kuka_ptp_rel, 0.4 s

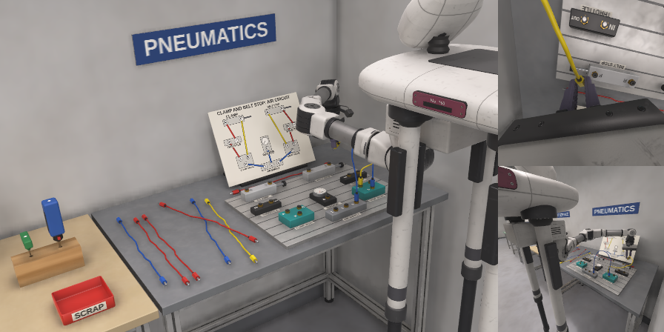R joints -16 97 93 71 77 90 -79, 810 -220 129, -9 -6 -99, -41 91 -1, 14. Torso joints 677. Base. Camera -708 1072 892, 79 -47 -39, -53 -85 -6

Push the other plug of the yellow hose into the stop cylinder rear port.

PTP_REL {A1 -9.70, A2 -7.91, A3 -5.26, A4 -11.81, A5 -15.88, A6 7.73, A7 -0.95}
GRIP(0.0)
